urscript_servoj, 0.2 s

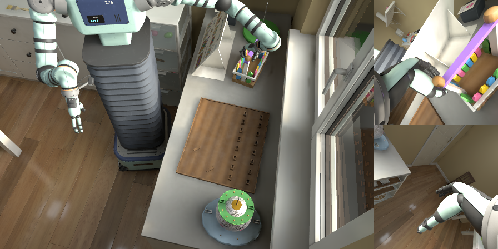R joints 33 14 -25 115 57 -133 87, 456 -99 365, 0 0 -100, 100 0 0, 81, tips 13 -10 103, 18 89 104, 3 90 105. L joints -29 63 20 61 130 -138 -123, 23 654 207, 0 0 -100, 63 77 0, 35, tips 13 -15 105, 18 -63 105, 3 -63 105. Torso joints 439. Base. Camera 1137 318 1405, -52 0 -85, 5 100 -3
servoj([0.5713, 0.2501, -0.4383, 2.0046, 0.9898, -2.3211, 1.5100]) # right
rq_move(0) # right
set_thumb([0.013, -0.010, 0.103]) # right
set_index([0.018, 0.089, 0.104]) # right
set_middle([0.003, 0.090, 0.105]) # right
servoj([-0.5061, 1.0944, 0.3418, 1.0722, 2.2727, -2.4011, -2.1396]) # left
rq_move(143) # left
set_thumb([0.013, -0.015, 0.105]) # left
set_index([0.018, -0.063, 0.105]) # left
set_middle([0.003, -0.063, 0.105]) # left
set_torso([0.439])
set_base([0.000, 0.000, 0.0000])

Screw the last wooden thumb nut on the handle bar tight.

servoj([0.5702, 0.2514, -0.4389, 2.0045, 0.9887, -2.3190, 1.5090]) # right
servoj([-0.5080, 1.1031, 0.3578, 0.9297, 2.4226, -2.3093, -1.9441]) # left
rq_move(140) # left
set_thumb([0.013, -0.014, 0.105]) # left
set_middle([0.003, -0.064, 0.105]) # left
set_base([0.000, 0.000, -0.0003])
